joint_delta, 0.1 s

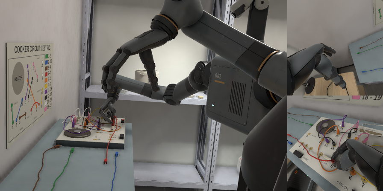R joints -2 58 32 66 83 -99 -9, 359 -622 59, -27 63 -73, 91 -7 -40, 0, tips 8 39 122, 24 52 124, 6 45 63, -14 43 56. L joints 64 71 -31 124 71 -97 60, 547 184 372, 0 0 -100, -100 0 0, 96, tips 17 13 122, 29 -106 123, 6 -107 125, -18 -107 121. Torso joints 689. Base. Camera 769 811 468, -37 -91 -17, -93 36 8

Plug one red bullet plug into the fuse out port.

R501499499498500501498500t504508498i499493497r500499500 L500499499500500500500500 B500500500
